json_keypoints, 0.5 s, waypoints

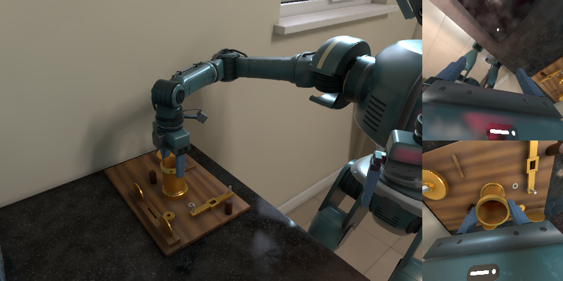R 451 -396 106, 2 -1 -100, 1 100 -1, 65. L 307 98 248, 1 0 -100, 48 -88 0, 110. Base. Camera 758 184 586, -51 -68 -52, -80 60 -1
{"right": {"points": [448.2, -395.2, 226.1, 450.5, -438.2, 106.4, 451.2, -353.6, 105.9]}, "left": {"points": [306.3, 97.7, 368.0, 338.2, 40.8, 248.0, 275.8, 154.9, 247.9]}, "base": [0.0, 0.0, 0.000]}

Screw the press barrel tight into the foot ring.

{"right": {"points": [448.9, -396.1, 221.1, 418.5, -414.9, 100.5, 483.5, -377.7, 101.7]}, "left": {"points": [306.5, 97.5, 367.9, 338.4, 40.7, 248.0, 276.0, 154.7, 247.9]}, "base": [-0.1, -0.1, 0.000]}
